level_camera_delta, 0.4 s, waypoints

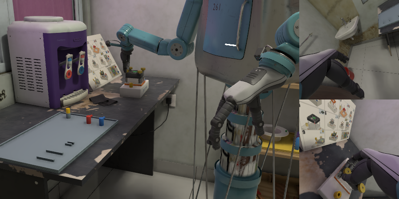R -118 320 1497, -1 100 2, 5 -1 100, 21, tips 15 29 124, 24 63 125, 7 68 126. L 177 241 531, 0 100 0, 90 0 43, 96, tips 15 12 123, 21 -106 124, 4 -106 125. Base. Camera 1163, 1 31 95, 100 -2 0

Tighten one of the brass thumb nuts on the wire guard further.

R500500500500500500505t500498500i500504500m500501500 B500500500
